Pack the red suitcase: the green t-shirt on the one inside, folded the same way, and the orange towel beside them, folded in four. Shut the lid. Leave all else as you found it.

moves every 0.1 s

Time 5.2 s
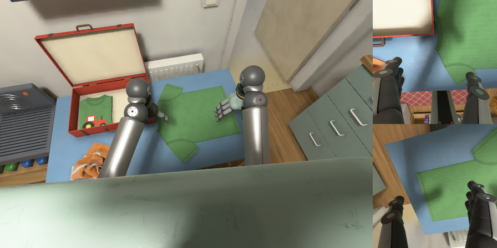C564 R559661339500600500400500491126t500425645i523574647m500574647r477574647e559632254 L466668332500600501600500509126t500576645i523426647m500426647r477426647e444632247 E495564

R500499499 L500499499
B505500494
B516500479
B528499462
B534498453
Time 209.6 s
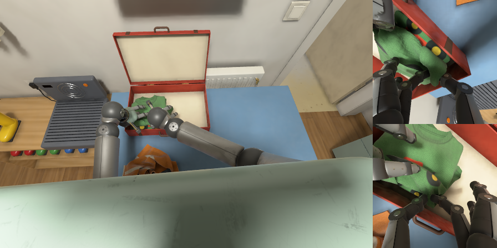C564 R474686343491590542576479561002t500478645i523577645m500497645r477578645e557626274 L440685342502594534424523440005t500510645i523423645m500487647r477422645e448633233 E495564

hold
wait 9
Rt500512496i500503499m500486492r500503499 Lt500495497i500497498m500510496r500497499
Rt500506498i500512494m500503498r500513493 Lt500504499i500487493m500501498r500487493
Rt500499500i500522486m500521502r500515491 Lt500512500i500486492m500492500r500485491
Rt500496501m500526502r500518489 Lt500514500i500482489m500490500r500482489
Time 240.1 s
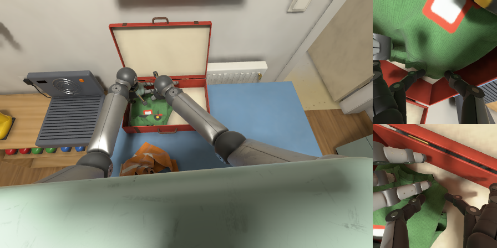C564 R473683379482589543587493549038t500471645i523602629m500527647r477601631e539617283 L442682374491596525419507441038t500529645i523397629m500473647r477397629e438623269 E495564

R500506500500501502500e501496507 L500506500498500501500
R500505501500502502500e499496506 L500505501
R500505500 L501505501499501501500
R499504500500501501500 L501505500
R500502500
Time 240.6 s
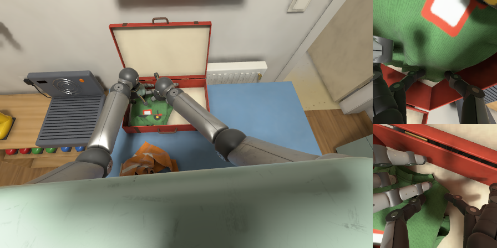C564 R472685380481588543588496548037t500472645i523602629m500527647r477601631e539616286 L441685375489597523419505442038t500529645i523397629m500473647r477397629e438622272 E495564

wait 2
R501501500500500500500
hold
R501502500t500498501 Lt500499500
hold
R501503500
hold
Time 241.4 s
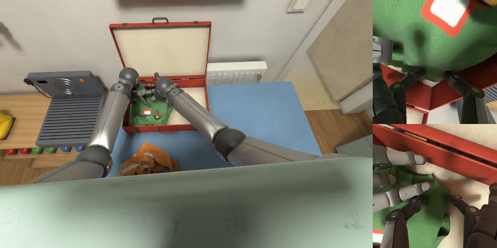C564 R472686380480588543588496548037t500472645i523602629m500527647r477601631e539616286 L441685375489597523419504442038t500529645i523397629m500473647r477397629e437622272 E495564

Rt500497501
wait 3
Rt500502500m500496500r500502498 Lt500497500m500504500
Rt500504500m500495500 Lt500495500m500505500
Rm500495500 Lm500505500
Rt500504500m500495500 Lm500505500
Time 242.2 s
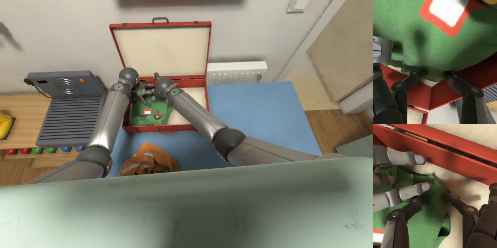C564 R472686380480588543588497548031t500474645i523602629m500523647r477600631e539616286 L441685375489597523419504442031t500527645i523397629m500478647r477397629e438622273 E495564

Rt500504500m500495500 Lt500501500m500505500
Rt500504500m500494500 Lt500501500m500505500
Rm500494500 Lm500505500
Rt500499500m500494499 Lm500505500
Rm500494499 Lm500505500
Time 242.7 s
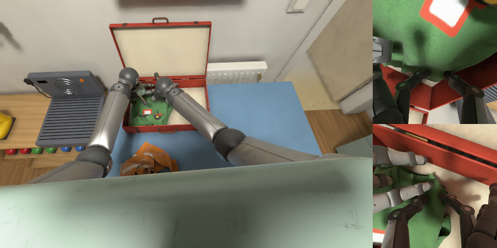C564 R472686380480588543588497548023t500475645i523602629m500516647r477600631e539616286 L441685375489597523419504442025t500528645i523397629m500485647r477397629e438622272 E495564

Rm500494500 Lm500505500
Lm500505500
Rm500495500 Lm500505500
Rm500494500 Lm500506500
Rm500494500 Lm500506500
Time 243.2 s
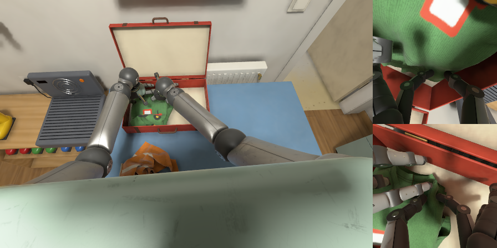C564 R472686380480588543588497548017t500474644i523602629m500509647r477600631e539616286 L441685375489597523419505442018t500528645i523397629m500492647r477397629e437622272 E495564

Rm500494500 Lm500506500
Rt500499500m500493499 Lm500506499
Rm500493499 Lt500498500m500504498
Rt500502500m500494497 Lt500492498i500504503m500510494r500504503
Rt500508498i500498502m500488493r500500499 Lt500487497i500506505m500516491r500506505
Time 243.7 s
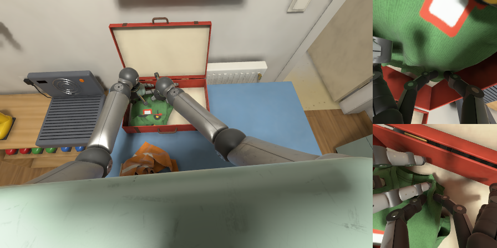C564 R472686380480588543588496548010t500474644i523602629m500502646r477600632e539616286 L441685375489597523419504442006t500526644i523399631m500502643r477400631e437622272 E495564

Rt500513496i500496504m500482489r500497503 Lt500486496i500506505m500516491r500506505
Rt500514496i500494505m500483490r500494505 Li500506505r500506505
Ri500494505m500488493r500494505 Lt500490497i500506505r500506505
Ri500494505r500494504 Li500507505m500508496r500507505
Ri500493505r500495503 Li500507504r500507504
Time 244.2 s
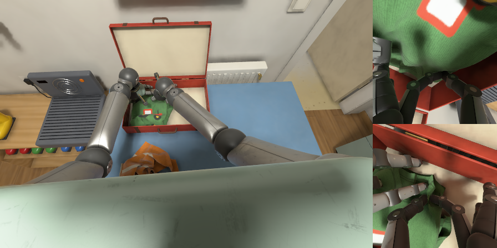C564 R472686380480588543588496548001t500478643i523595635m500497643r477591638e539616286 L441685375489597523419505442000t500521643i523409638m500508641r477409638e438622272 E495564

Ri500493505r500496503 Li500507504m500509495r500507504
Ri500493504r500494504 Li500507504r500507504
Ri500493504 Li500507504r500507504
Ri500493504r500499501 Lt500490497i500507504r500507503
Ri500493504r500500499 Li500506503
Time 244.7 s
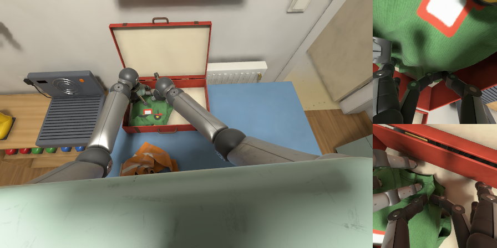C564 R472686380480588543588496548001t500478643i523584642m500497643r477586642e539616286 L441685375489597523419505442000t500521643i523419644m500508641r477420644e438622272 E495564

Ri500493504r500501499 Lr500504502
Rr500499500
Rr500496502 Lm500510495
hold
Rr500496502
Rr500496502 Lm500510494
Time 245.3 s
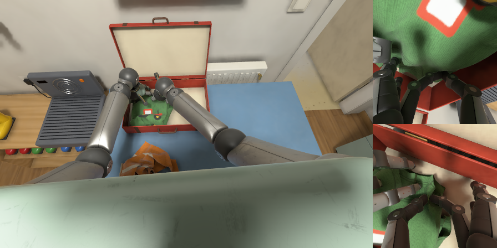C564 R472686380480588543588496548001t500478643i523578645m500497643r477581644e539616286 L441685375489597523419505442000t500521643i523422645m500509642r477422645e438622272 E495564

Lt500489497
Rr500497501
hold
Rr500498500 Lm500511494
Rr500499500
hold
Lm500511493
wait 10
Rm500487493
hold
R502501499
R502500499 L501500499
R502498498500499499500 L501498498500499499500
R502495498500498499500 L501496498
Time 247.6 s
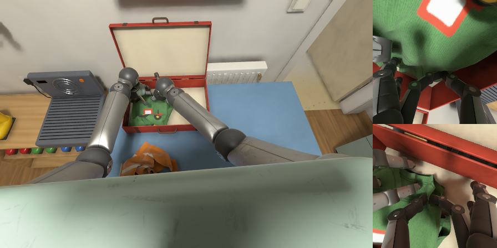C564 R472685380481588543588496548001t500478644i523578645m500497643r477577645e539616285 L441684375490597523419505442000t500521644i523422645m500508642r477422645e438622272 E495564

R502492497500498499500 L501493497501500499500
R502489497t500511497 L501490497t500488496
R502488496500498499500 L501488497501499499500
R502486496501498499500 L501486497i500501500
R503485496502498498500t500512496m500486492 L500486496502499499500
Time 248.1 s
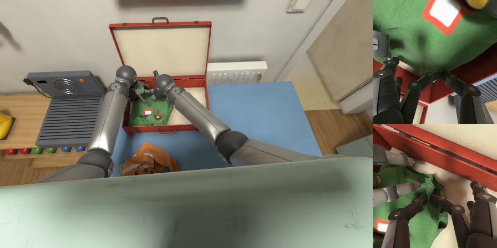C564 R473680378481588543586494551001t500479644i523578645m500497643r477577645e541618284 L442679374491597524420507441000t500520644i523422645m500508642r477422645e438623269 E495564

R503484495503498497500 L500485496505499499500t500499501i500475484m500492504r500475484
R502482494506497497500 L500483495508499498500t500497501
R502480493509497496500 L500481494510500497500m500489504
R502479491510497495500 L500479492510500497500t500496500
R502477491510497495500 L500478492511499497500t500495500
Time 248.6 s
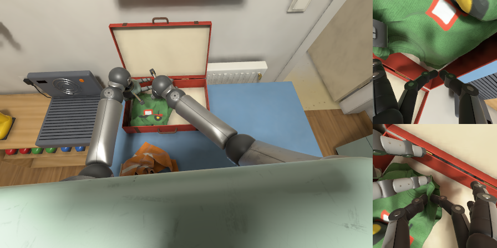C564 R474670375484584552582482554001t500479644i523578645m500497643r477577645e549620283 L441670371495593537421519442002t500518645i523398630m500498646r477398630e439628260 E495564

R503477491509497495500e521498509 L500477492511499497500t500495500
R502478491508497496500e519496511 L499478491509499498500t500495500
R502479492507497496500 L499479492508499498500t500495500e508505483
R502482493506498497500 L499482493507500498500t500495500
R502489496504499498500 L500490496504500499500t500495500
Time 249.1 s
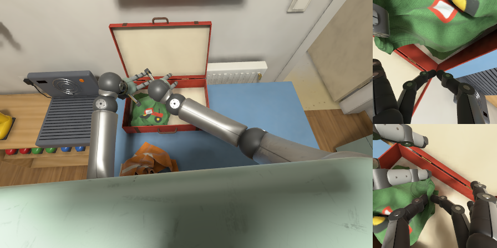C564 R475659371487576564578468554001t500479644i523578645m500497644r477577645e559619288 L441659368499585552423532445000t500512645i523398629m500496647r477398630e443631249 E495564

Lt500495500
Lt500498499m500504498
R500499499 L500499499t500497498i500502502m500507497r500502502
Lt500497498i500504503r500504503
Li500505504r500505504
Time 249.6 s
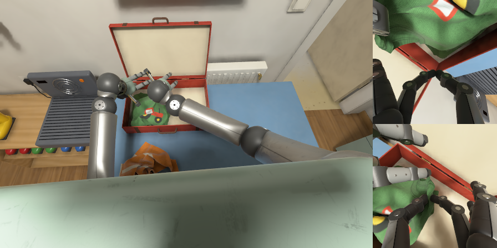C564 R475658371488576564577466554001t500479644i523578645m500497644r477577645e560618289 L441658367499585553423533445000t500510645i523399631m500496647r477400631e443631249 E495564

Li500504503
Li500506504m500505498r500505504
Li500506504r500505504
Li500505504
Li500503502
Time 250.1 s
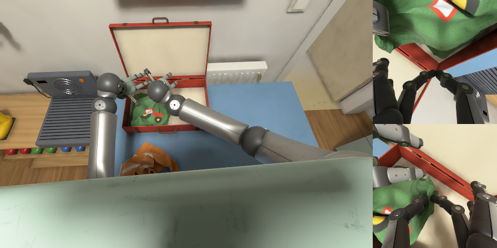C564 R475658371488576564577466554001t500479644i523578645m500497644r477577645e560618289 L441658367499585553423533445000t500510645i523408637m500496647r477407637e443631249 E495564

R501499499 Lt500498499m500504498
R504501500499500500500 L501500500499500500500t500506500i500498498m500495500r500497498
R506502500497501501500 L501501500497501501500t500518501i500491494m500480501r500493494
R507503500496501501500 L501501499496501501500t500525500i500489492m500471500r500492493
R507504501496501501500 L501501499496500501500r500496497
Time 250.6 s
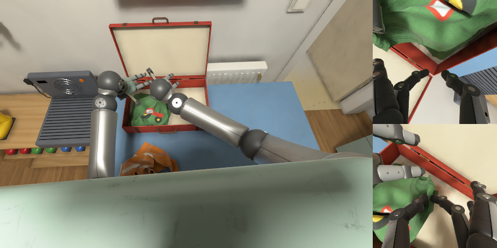C564 R477660371488578561578470555001t500479644i523578645m500497644r477577645e559620287 L441659367498587549422530445033t500526646i523399631m500476647r477403634e443631251 E495564

R508505501496501500500 L502502500496500501500r500493493
R508506501495501501500 L501504500495501502500r500494494
R509506501495501501500 L502504500495501502500i500499499r500497497
R509507501495501501500 L502504499495501501500
R509508501494501501500 L502505499495501501500
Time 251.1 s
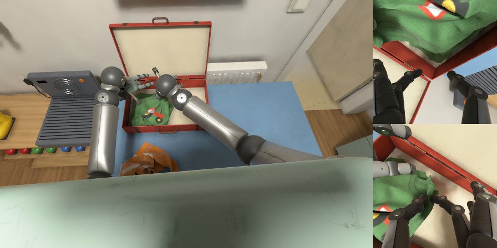C564 R481664372488584553579476556001t500479644i523578645m500497643r477577645e557622282 L441662368497591541421523443052t500535645i523399631m500466647r477398629e442629255 E495564

R508508502494502501500 L503506499494501502500i500498498
R508509502494502501500 L503507500494501502500
R508509502495502502500 L503508500495502502500
R508510502495502502500 L503507500496502502500
R507510501495502502500 L503508500495502502500
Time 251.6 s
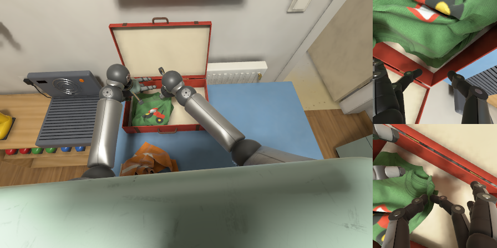C564 R485669374487589545582484555001t500479644i523578645m500497643r477577645e553623279 L443666368494594532418514444052t500536645i523399631m500466647r477398629e441628260 E495564

R506510501495502502500 L504509500495502502500
R506510502495502501500 L504508500496502502500
R505509502495502501500 L503509500496501502500
R505508501496502502500 L503508500496501502500
R505508501496501502500 L503507500497501502500
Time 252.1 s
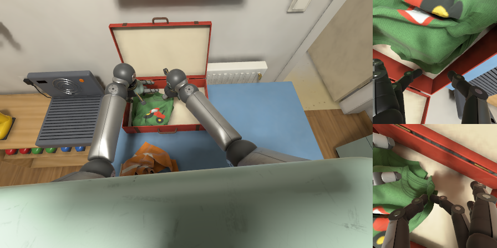C564 R488675375486592537584492553001t500479644i523578645m500497643r477577645e548623279 L444672368491597525417506445052t500536645i523399631m500466647r477398629e440626264 E495564

R503507500497501501500 L503506500498501501500
L502503500
hold
hold
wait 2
R502499500
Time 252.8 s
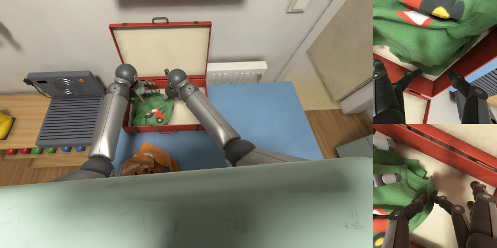C564 R488677375486592535585493553001t500479644i523578645m500497643r477577645e547622279 L445673368491597523416505446052t500536645i523399631m500466647r477398629e440625265 E495564

hold
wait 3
Li500498498
L500502499501500501500t500499500m500501500
L499505499502500501500t500495500i500499499m500507499r500501501
L497507499503501501500t500499500i500498498m500502500r500499500
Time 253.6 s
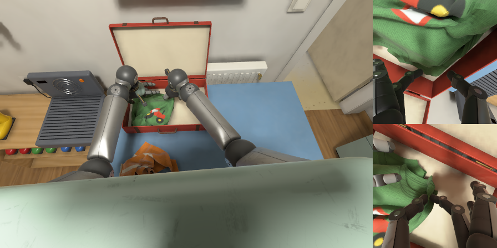C564 R489677375486592535585493553001t500479644i523578645m500497643r477577645e547622279 L444675368490596525416506446047t500534645i523400631m500469646r477398629e439626264 E495564

L497508499503501501500t500497500m500504500
L497510499504500502500t500499500i500497497m500499500
L498511499505500502500
L498511499504500502500i500496496m500499500
L498510499503500502500
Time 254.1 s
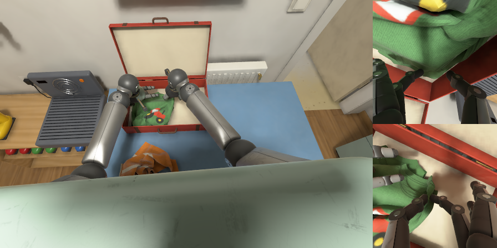C564 R489677375486592535585493553001t500479644i523578645m500497643r477577645e547622279 L443681369487594532416506447046t500533645i523400632m500469646r477399630e434626261 E495564

L499510499503500502500i500497498
L499509499
R501499499 L500508499502500501500
L500506499
L500503499
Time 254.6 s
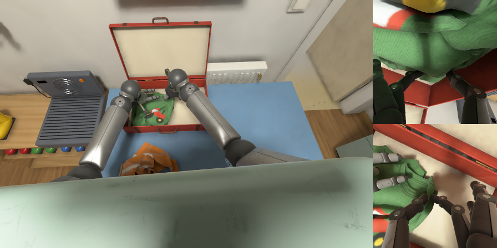C564 R489677375486592535585493553001t500479644i523578645m500497643r477577645e547622279 L442685369485593535416506447046t500533645i523398629m500469646r477399630e431626260 E495564

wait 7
L500501499
L500502499
hold
Lt500501500
hold
hold
L501502500499500501500t500497500m500503500
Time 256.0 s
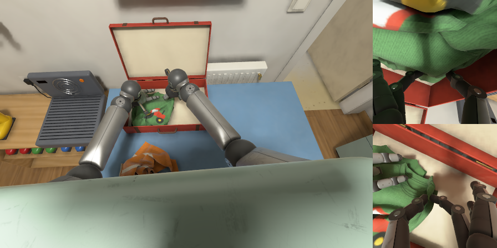C564 R489677375486592535585493552001t500479644i523578645m500497643r477577645e547622279 L442686369485593534415506447045t500532645i523398629m500469646r477399630e431626260 E495564

L501502500499499503500t500496500m500505500
hold
Lt500496500m500505500
Lt500496500m500505500
Lt500496500m500505500
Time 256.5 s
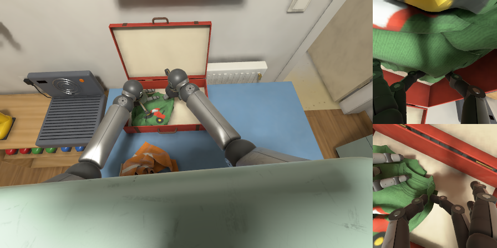C564 R489677375486592535585493552001t500479644i523578645m500497643r477577645e547622279 L442686369482592534416503446037t500530645i523398629m500475647r477399630e430625262 E495564

Lt500495500m500505500
Lm500505500
Lt500495500m500505500
Lt500495500m500506500
Lt500495500m500506499
L500502498t500495500m500507499
Lt500495500
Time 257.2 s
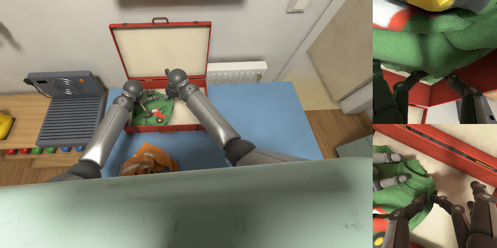C564 R489677375486592535585493552001t500479644i523578645m500497643r477577645e547622279 L442686369482592534416503446027t500525645i523398629m500480647r477399630e430625262 E495564

Lt500495500m500506500
L501502499t500495500m500505500
Lt500494500m500506500
Lm500507499
Lt500494499m500507499
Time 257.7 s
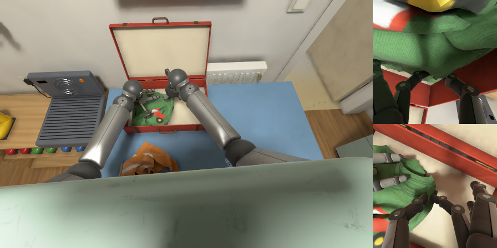C564 R489677375486592535585493552001t500479644i523578645m500497643r477577645e547622279 L442686369482592534416503446019t500520645i523398629m500484648r477399630e430625262 E495564

Lt500494499m500508499
Lt500494499
Lt500495500m500502499
Lt500495500
Lt500495500
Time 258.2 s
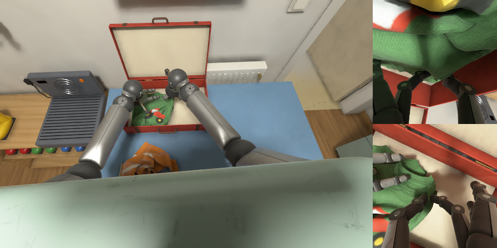C564 R489677375485592535585493552001t500479644i523578645m500497643r477577645e547622279 L442686369482592534416504446011t500514645i523398629m500486647r477399630e430626262 E495564

Lt500495500
Lt500495500
Lt500495500m500502499
Lt500494499
Lt500494499
Lt500496498m500508497r500499499
Lt500492496i500505504m500516494r500502501
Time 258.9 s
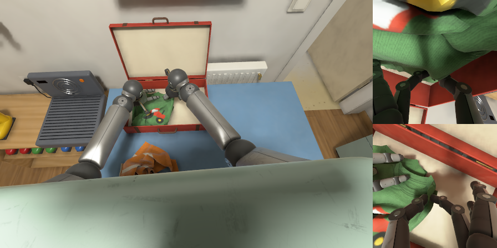C564 R489677375486592535585493552001t500479644i523578645m500497643r477577645e547622279 L442686369482592534416504446005t500507645i523398629m500485647r477399631e430625262 E495564

Lt500487493i500506505m500524489r500505504
Lt500487493i500506505m500524489r500507505
Li500506505r500505504
Li500506505r500503502
Li500507505r500501501
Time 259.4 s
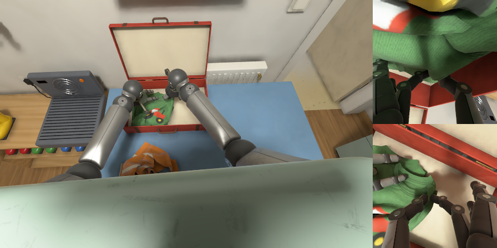C564 R489677375486592535585493552001t500479644i523578645m500497643r477577645e547622279 L442686369482592534416504446003t500507644i523406637m500486646r477410639e430626262 E495564

Li500507504r500501501
Li500506504r500502501
Li500507504
L500501498i500507504
L500498499499500500500i500505503
